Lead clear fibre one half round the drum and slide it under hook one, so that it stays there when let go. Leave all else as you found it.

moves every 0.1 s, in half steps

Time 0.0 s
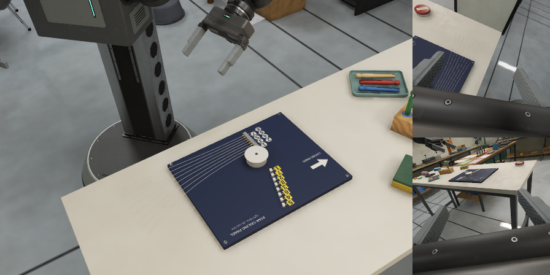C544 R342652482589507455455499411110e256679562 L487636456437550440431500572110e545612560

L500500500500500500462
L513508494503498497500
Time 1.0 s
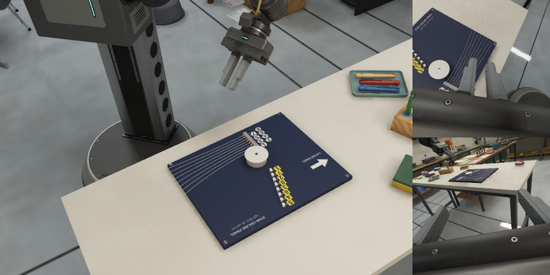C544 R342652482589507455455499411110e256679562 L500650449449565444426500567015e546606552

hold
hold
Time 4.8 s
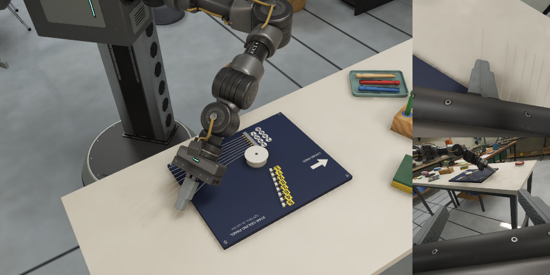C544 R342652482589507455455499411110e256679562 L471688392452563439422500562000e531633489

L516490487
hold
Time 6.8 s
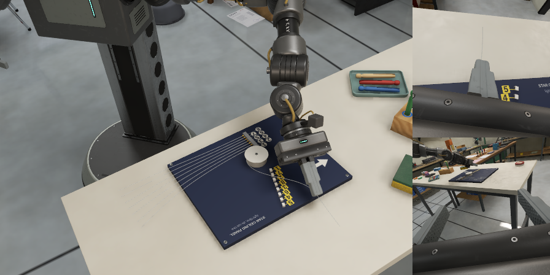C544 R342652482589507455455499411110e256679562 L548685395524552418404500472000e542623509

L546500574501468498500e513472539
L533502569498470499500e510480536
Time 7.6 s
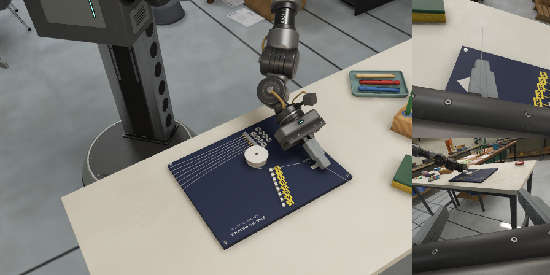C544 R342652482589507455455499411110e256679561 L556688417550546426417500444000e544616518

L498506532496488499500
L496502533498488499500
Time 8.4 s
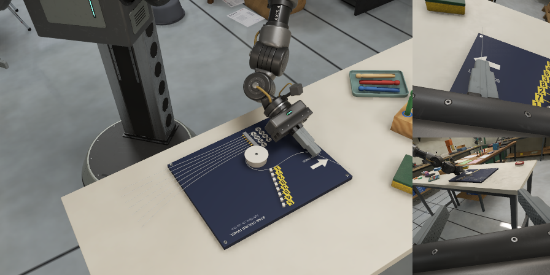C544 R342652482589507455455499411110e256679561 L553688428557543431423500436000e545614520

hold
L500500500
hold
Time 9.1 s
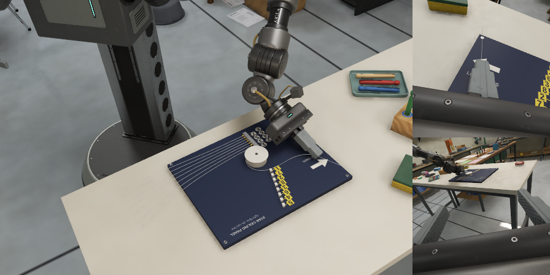C544 R342652482589507455455499411110e256679561 L554689426562544435427500431000e544617517

L512500464500472500500
L511500461500472500500
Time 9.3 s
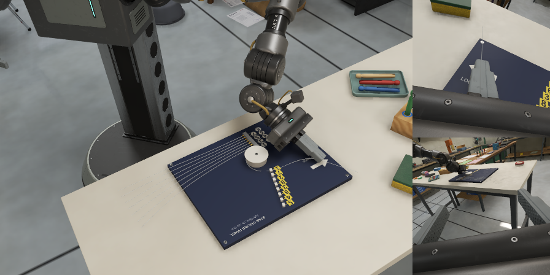C544 R342652482589507455454499411110e256679561 L555689422567544441434500425000e543622511

L507498464500476500500
L505498472503480499500
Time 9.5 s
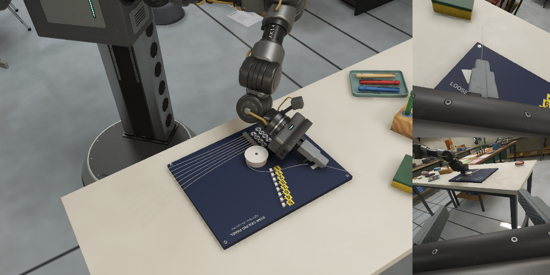C544 R342652482589507455454499411110e256679561 L556689418572544446441499420000e540627504

L503498482501486498500
hold
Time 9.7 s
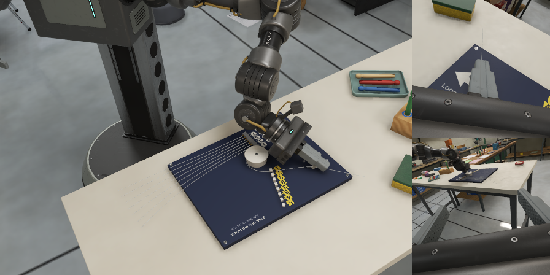C544 R342652482589507455454499411110e256679561 L556689416575544451445500416000e538629499

L501500498500498500500
hold
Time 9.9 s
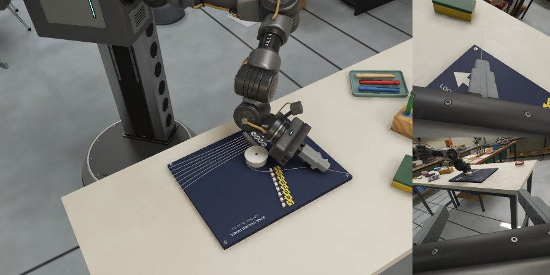C544 R342652482589507455455499411110e256679561 L556689416576544451446500416000e537630499

hold
L499500502500500500531
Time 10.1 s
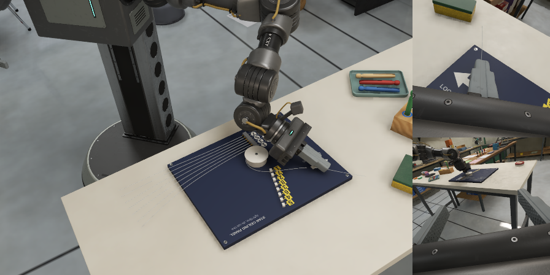C544 R342652482589507455455499411110e256679561 L556689416576544451446500416000e537630499

hold
hold
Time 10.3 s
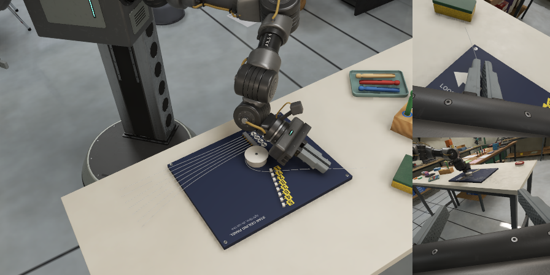C544 R342652482589507455455499411110e256679561 L556689416575544451446500416012e537630499

L500500500
hold
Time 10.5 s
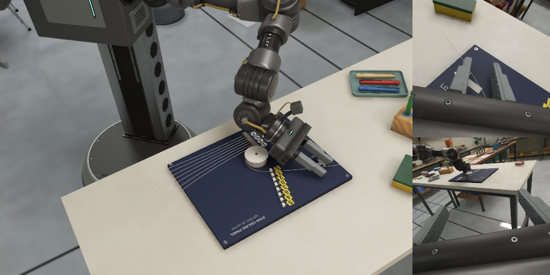C544 R342652482589507455455499411110e256679561 L556689416576544451446500416031e537630499

hold
L500496500500500500526
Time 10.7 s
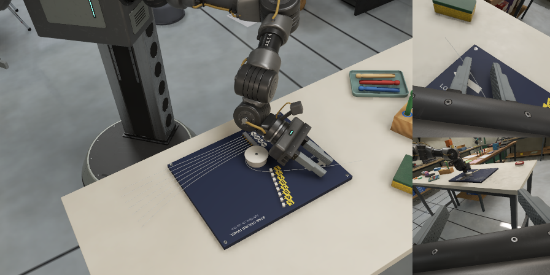C544 R342652482589507455455499411110e256679561 L556689416576544451446500416031e537630499

L497474503
L494454504
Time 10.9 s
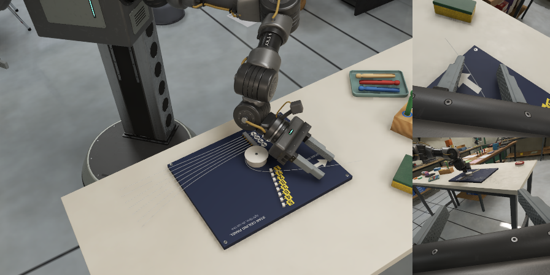C544 R342652482589507455455499411110e256679561 L556687416575544451446500416057e537629499

L494460504
hold
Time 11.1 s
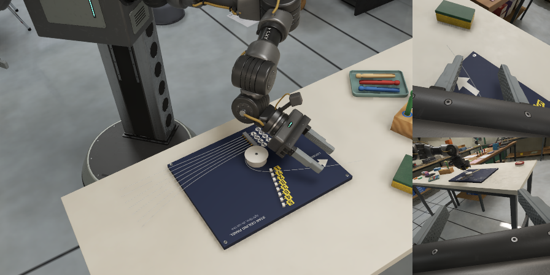C544 R342652482589507455455499411110e256679561 L555682416575544451446500416057e538628499

hold
Le500510504
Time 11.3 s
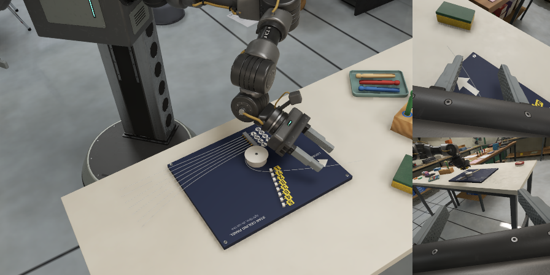C544 R342652482589507455455499411110e256679561 L555682416575544451446500416057e537628499

hold
hold
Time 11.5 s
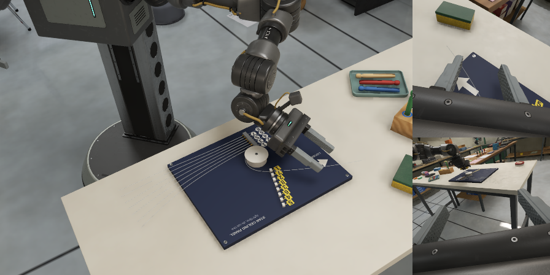C544 R342652482589507455455499411110e256679562 L555682416575544451446500416057e538629500

Le500512504
hold
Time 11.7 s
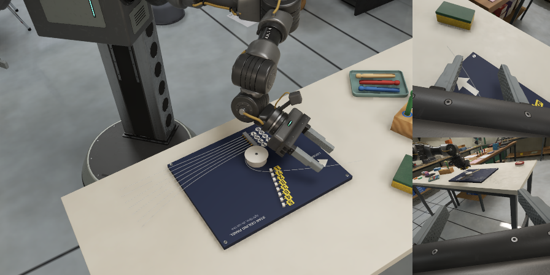C544 R342652482589507455455499411110e256679562 L555682416575544451446500416057e538630500

Le498514506
hold
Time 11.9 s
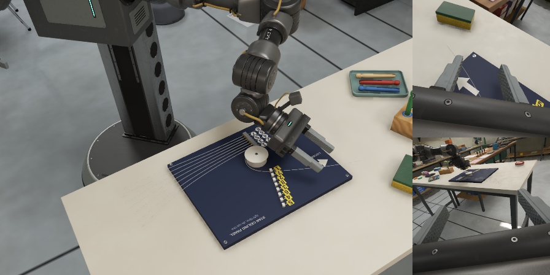C544 R342652482589507455455499411110e256679562 L555682416576544451446500416057e538631500

Le502512505
Le502518507
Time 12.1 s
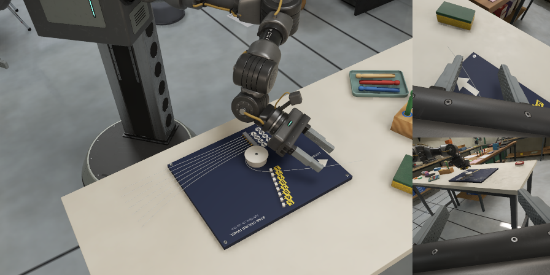C544 R342652482589507455455499411110e256679562 L555682416576544451446500416057e538632501

hold
Le501522509
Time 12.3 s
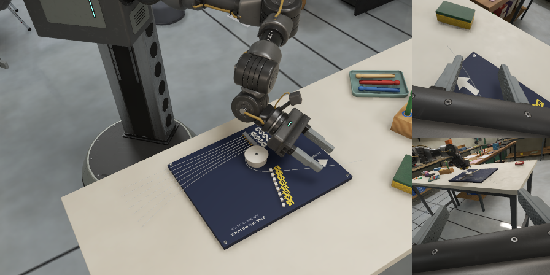C544 R342652482589507455455499411110e256679561 L555682416575544451446500416057e538634501

Le500528511
Le499534513
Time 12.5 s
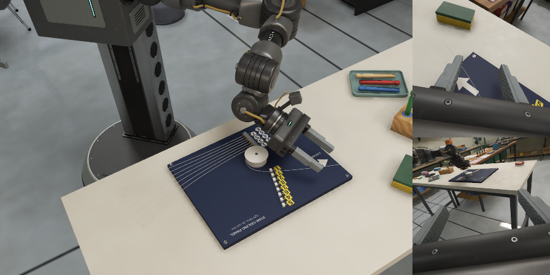C544 R342652482589507455455499411110e256679562 L555682416575544451446500416057e538637502

Le499536513
L498500499e497542514
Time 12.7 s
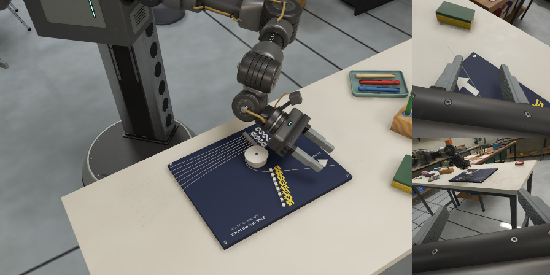C544 R342652482589507455455499411110e256679562 L555682416575544451446500416057e538641504

Le496544516
Le495546517
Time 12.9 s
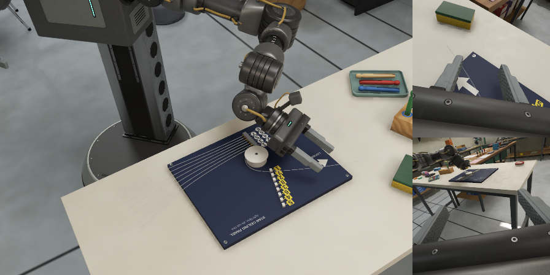C544 R342652482589507455455499411110e256679562 L555682416575544451446500416057e538646505

Le495546519
Le495544519
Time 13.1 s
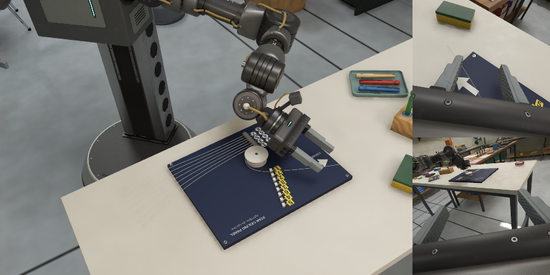C544 R342652482589507455455499411110e256679562 L555682416575544451446500416057e537651507

Le495540519
Le495534519
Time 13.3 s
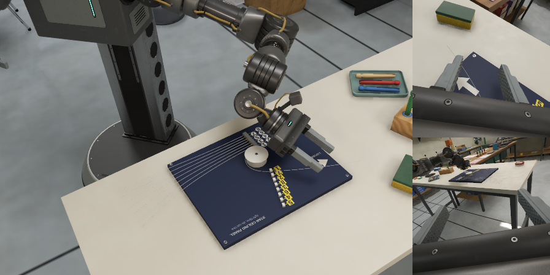C544 R342652482589507455455499411110e256679562 L555682416575544451446500416057e536655509

Le495530519
L499498502500500500519e493530517
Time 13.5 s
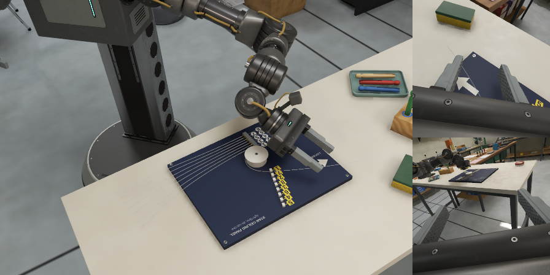C544 R342652482589507455455499411110e256679562 L555682416575544452446500416057e535659511

L484470509500504500500e470564510
L465438519501508503536e425620484
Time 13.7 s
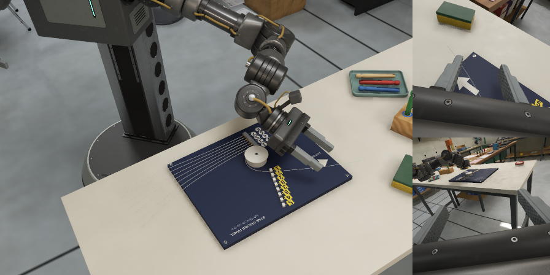C544 R342652482589507455455499411110e256679562 L554680417575545451445500416057e533665512

L450424530502512505500e364660451
L443432536504516506500e313650412
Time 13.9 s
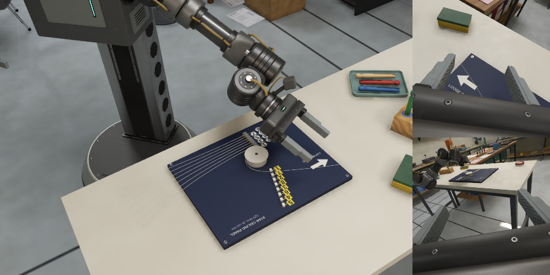C544 R342652482589507455455498411110e256679562 L550672420572547448441500419086e520682508

L440444539506520507518e280604376
L438454538508524507500e275540356
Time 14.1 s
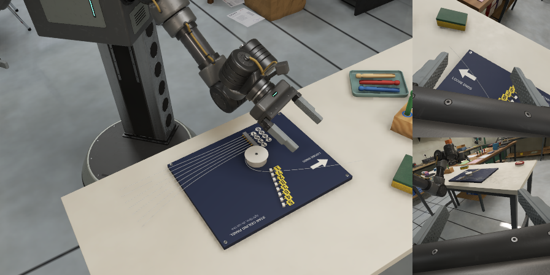C544 R342652482589507455455499411110e256679562 L544666424566550444436499424104e497694495

L439466536510526508505
L447476531510522508500
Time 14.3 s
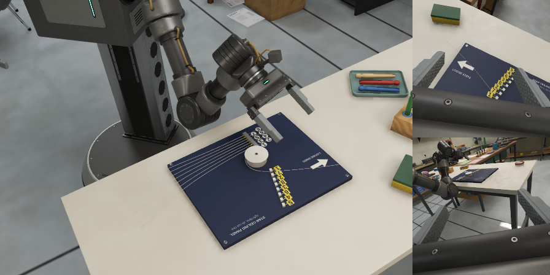C544 R342652482589507455454499411110e256679562 L537663428558554439428500430109e474693481

L463484522507518505500
L483492511
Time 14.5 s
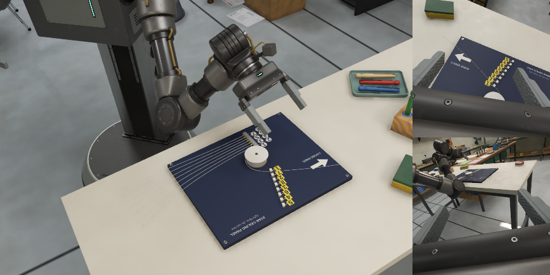C544 R342652482589507455454499411110e256679562 L533661430553557437423500436109e463688473

L495496502502502501500
hold
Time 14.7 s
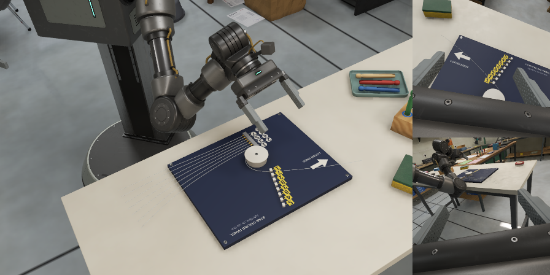C544 R342652482589507455455499411110e256679562 L532661431552557437423500437109e462687472

L500498500
hold
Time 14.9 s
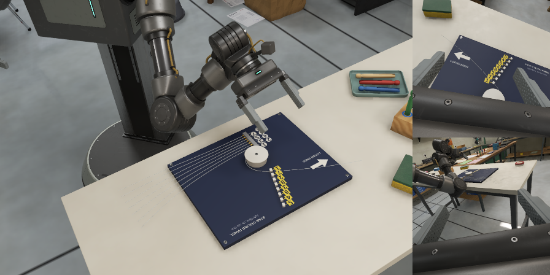C544 R342652482589507455455499411110e256679562 L532661431552558437423500437109e462687472

hold
hold
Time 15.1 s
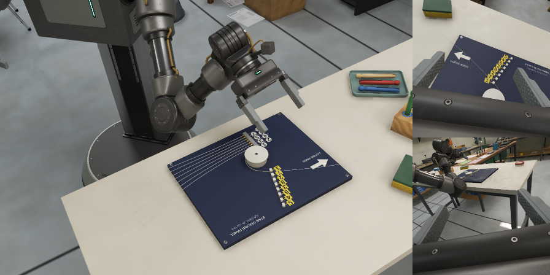C544 R342652482589507455455499411110e256679562 L532661431552558437423500437109e462687472

hold
hold
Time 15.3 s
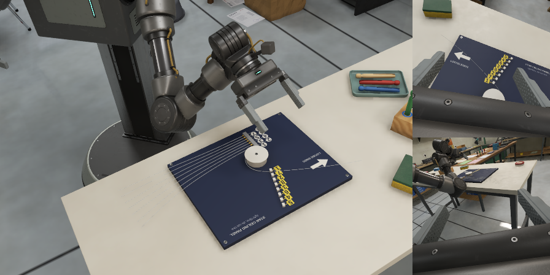C544 R342652482589507455455499411110e256679562 L532661431552558437423500436109e462687472

hold
hold
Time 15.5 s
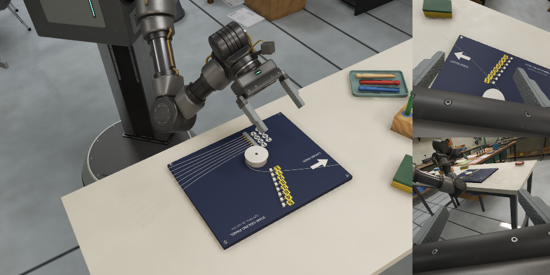C544 R342652482589507455455499411110e256679562 L532661431552558437423500436109e462687472

done
